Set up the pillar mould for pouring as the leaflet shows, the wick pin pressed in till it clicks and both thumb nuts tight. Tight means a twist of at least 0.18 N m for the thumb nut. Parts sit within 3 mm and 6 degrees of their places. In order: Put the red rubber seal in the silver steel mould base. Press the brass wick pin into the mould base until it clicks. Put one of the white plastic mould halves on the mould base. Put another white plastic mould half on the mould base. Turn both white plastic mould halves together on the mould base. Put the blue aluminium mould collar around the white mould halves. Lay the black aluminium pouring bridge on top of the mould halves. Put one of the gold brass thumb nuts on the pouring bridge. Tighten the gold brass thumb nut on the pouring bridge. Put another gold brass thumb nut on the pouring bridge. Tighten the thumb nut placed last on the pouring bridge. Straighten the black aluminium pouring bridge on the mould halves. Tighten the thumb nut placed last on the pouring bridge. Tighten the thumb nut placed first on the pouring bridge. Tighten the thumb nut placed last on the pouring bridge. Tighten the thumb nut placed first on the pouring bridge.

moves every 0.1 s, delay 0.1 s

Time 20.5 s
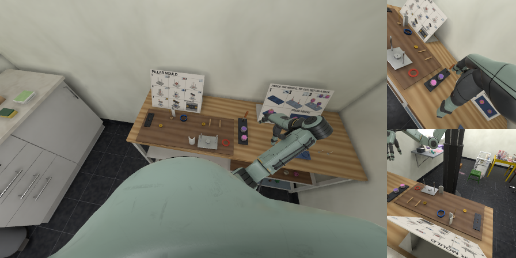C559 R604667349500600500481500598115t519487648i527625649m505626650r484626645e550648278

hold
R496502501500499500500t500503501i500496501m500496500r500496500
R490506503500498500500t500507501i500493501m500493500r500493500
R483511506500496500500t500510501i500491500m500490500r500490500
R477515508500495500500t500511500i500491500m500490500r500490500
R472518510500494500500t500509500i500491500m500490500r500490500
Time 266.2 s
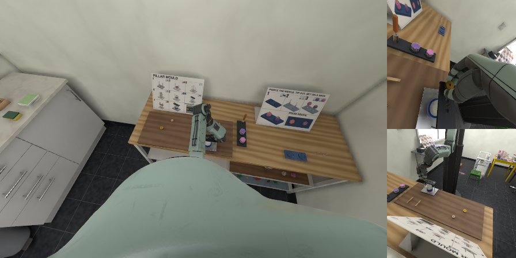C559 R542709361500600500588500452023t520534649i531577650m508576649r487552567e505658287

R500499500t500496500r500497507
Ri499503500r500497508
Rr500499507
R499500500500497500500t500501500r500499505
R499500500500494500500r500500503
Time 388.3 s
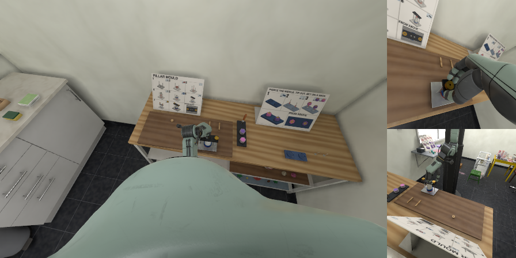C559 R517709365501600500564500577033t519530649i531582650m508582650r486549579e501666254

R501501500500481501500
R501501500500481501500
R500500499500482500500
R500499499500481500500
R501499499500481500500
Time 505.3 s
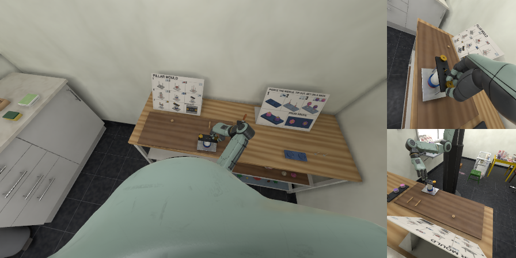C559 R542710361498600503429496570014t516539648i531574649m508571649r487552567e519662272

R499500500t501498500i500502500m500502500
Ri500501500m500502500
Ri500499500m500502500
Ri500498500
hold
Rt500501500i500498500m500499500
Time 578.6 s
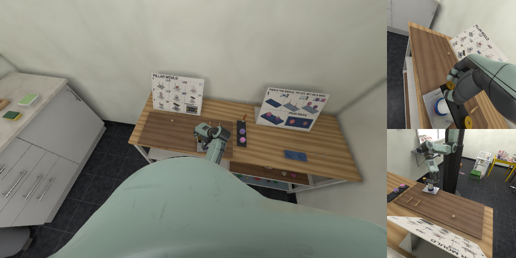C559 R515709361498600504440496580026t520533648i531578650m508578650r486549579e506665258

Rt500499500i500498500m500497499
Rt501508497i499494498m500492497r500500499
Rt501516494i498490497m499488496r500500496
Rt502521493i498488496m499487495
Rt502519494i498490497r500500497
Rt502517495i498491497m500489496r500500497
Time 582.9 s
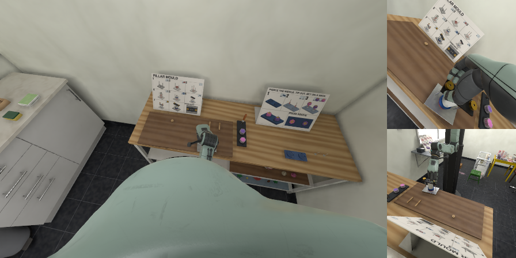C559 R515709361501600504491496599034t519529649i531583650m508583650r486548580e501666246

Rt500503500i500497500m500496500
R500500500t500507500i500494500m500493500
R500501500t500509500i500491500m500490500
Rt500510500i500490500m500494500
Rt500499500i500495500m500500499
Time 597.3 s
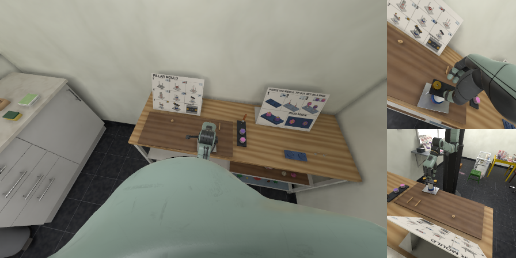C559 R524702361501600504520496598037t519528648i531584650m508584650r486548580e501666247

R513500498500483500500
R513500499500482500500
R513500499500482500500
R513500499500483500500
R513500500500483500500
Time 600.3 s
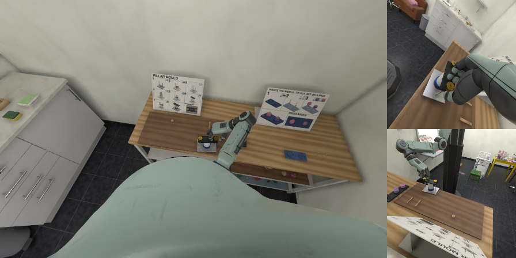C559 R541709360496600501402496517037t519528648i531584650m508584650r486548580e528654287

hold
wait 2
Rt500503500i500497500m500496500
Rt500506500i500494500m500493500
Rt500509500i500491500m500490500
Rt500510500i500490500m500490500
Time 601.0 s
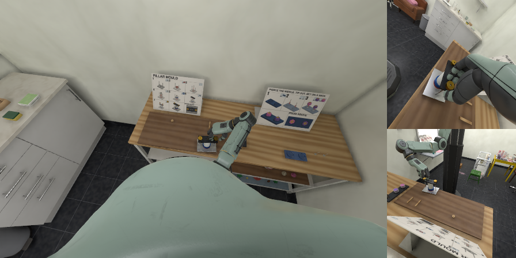C559 R541709361496600501402496517031t519531648i531581650m508580650r486548580e528654288

Rt500501500i500501500m500499499
Rt501504498i499499499m500497498r500500499
Rt502515494i498494497m500493495r500500496
Rt503524491i498488496m499488494
Rm499488495r500500496
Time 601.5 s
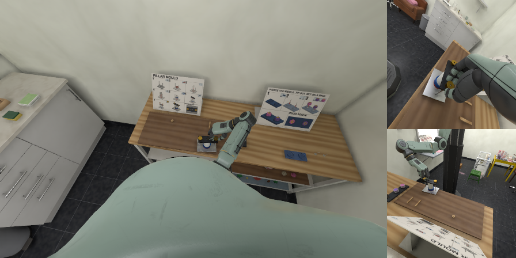C559 R541709360496600501402496517020t520537648i530576649m508576650r486549578e528654288

Rt502519494r500500497
Rt501514496i499492498m500491497r500500497
Rr500501497
Rr500501497
Rr500501497
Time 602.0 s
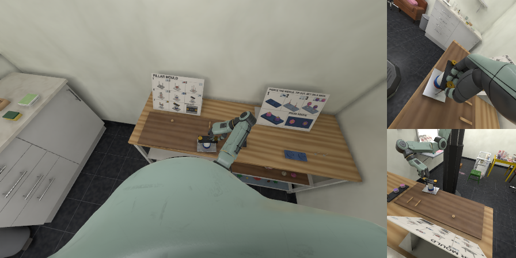C559 R541709360496600501402496517018t520538647i531576649m508575649r486549573e528654288

hold
R500499499500503500500r500501497
R500499499500507500500
R500499499500509500500
R500499499500510500500
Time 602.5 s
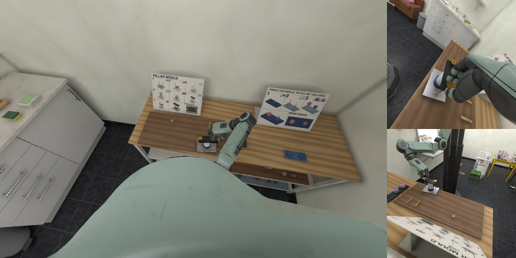C559 R541709360496600501403496522018t519538647i531575649m508576649r486551568e527655286

R500499499500510500500t502516495m500490496r500501500
R500499500500508500500t504519494i499491497m500488495
R500499500500505500500t505522493i498490497m499487495
Rt506523493m499486495
hold
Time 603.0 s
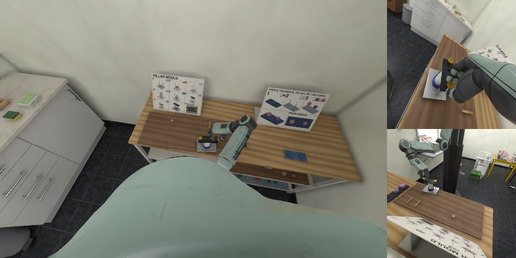C559 R541709360496600502407496537018t517538647i531574649m508576650r486551568e525657282

Rt507523492m499486494
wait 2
R500499500500503500500
R500499500500506500500
R500499501500509500500
R500499501501510499500
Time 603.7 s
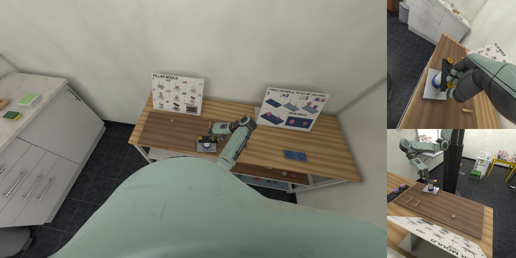C559 R541709360496600502409496540018t516538647i530574649m508576650r486551568e525658281

R500499500501509499500t509523492i498490496
R500499500500507500500
R501500501500505500500
hold
R500499500500501500500t511523492
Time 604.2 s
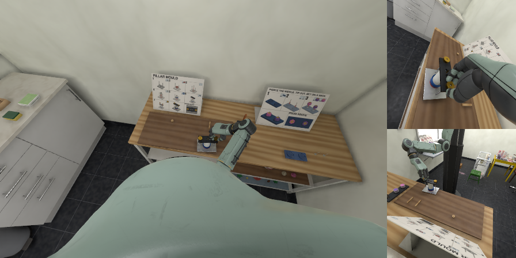C559 R541709360497600503415496552017t515539647i531574649m507576650r486551568e523659277

hold
Rt509517495i498492498m500490496
Rt503506499i499497500m500497499
Rt499500500i500501500m500501500
Rt500499500
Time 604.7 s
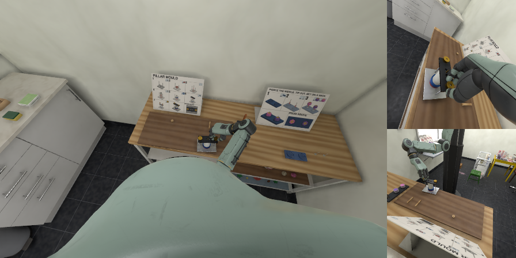C559 R541709360497600503415496552018t515538648i531575649m507576650r486551568e523659277

hold
Rt501500500i500501500m500501500
Rt501498500i500503500m500503500
Rt502493500i500507500m500507500r500499503
Rt504492500i499508500m501505499r500498507
Rt503495501i499504501m501503500r500497508
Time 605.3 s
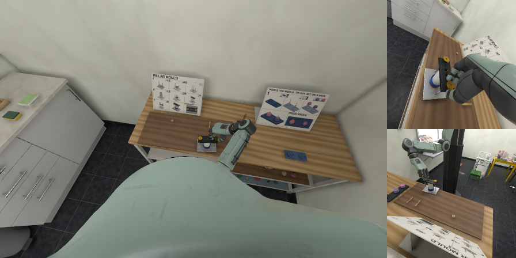C559 R541709360497600503415496553027t515534648i531580649m507581650r486551568e523659277

Rt502498501r500498507
Rr500499505
Rt501500500r500500503
hold
hold
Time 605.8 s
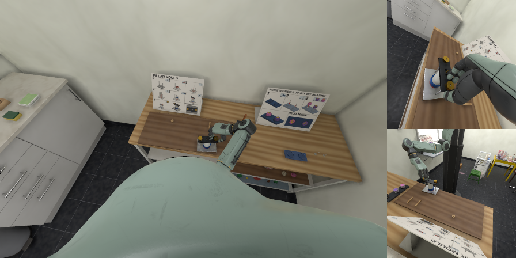C559 R541709360497600503415496553036t519529649i530584650m508584650r486548579e523659277

R500494500t500497500i500503500m500503500
R500486500t500493500i500507500m500506500
R500476500500503500500t500490500i500509500m500509500
R500469500500506500500t501489500i500510500m500511500
R499466500500510500500t501489500i500510500m500511500
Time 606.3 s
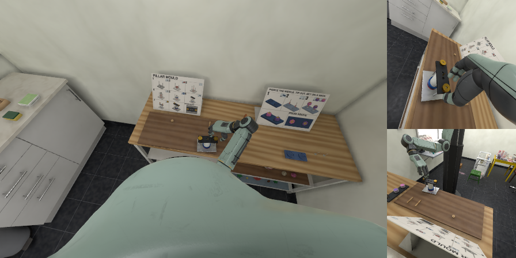C559 R541701360497600503417496555052t519521649i530592650m508592650r486548579e522659277

R498465500500513500500t500489500i500511500m500511500
R496467501500514500500t500489500i500511500m500511500
R495469501500515501500t500489500i500511500m500511500
R494474501500515501500t500489500i500511500m500511500
R494479501500513500500t500489500i500511500m500510500
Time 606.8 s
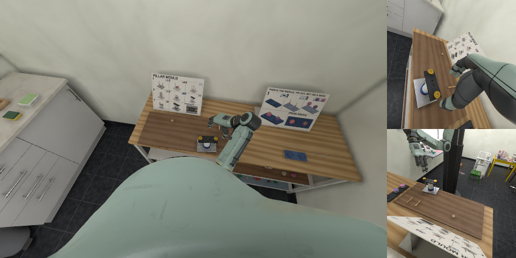C559 R540683361498600504434496575087t520503649i531610650m508610650r486548579e520661274

R495485501500510500500t500490500m500510500
R496490501500508500500t500490499i500509499m500510500
Rt500493499i500507499m500508500
hold
hold
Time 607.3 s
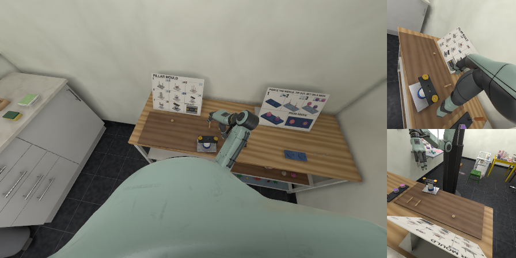C559 R538677361499600504445496584115t519487648i531625649m508625650r486548579e518662272

hold
hold
hold
hold
hold
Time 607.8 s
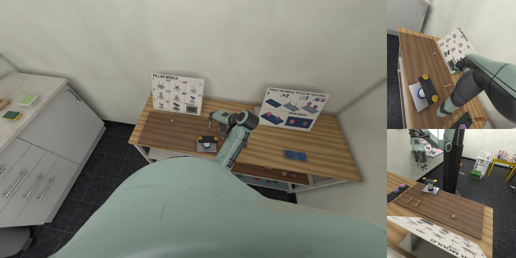C559 R538677361499600504445496584115t519487647i531624650m508626650r486548579e518661272

hold
hold
hold
hold
hold
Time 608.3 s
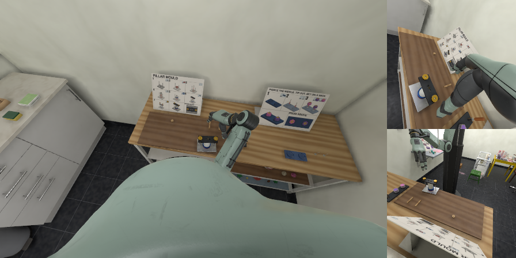C559 R538677361499600504445496584115t519487647i531624650m508626650r486548579e518661272

done
